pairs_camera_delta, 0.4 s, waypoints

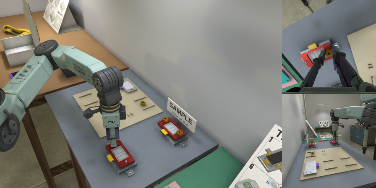R -98 158 819, -1 81 59, -14 -59 80, 22. Base. Camera 673, 1 -80 -59

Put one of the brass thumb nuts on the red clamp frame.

position x=+0 y=+0 z=+0 rotation rx=-0.3 ry=+29.2 rz=+21.5 grip=+15 | base forward=+0 left=+0 turn_left=+0.0
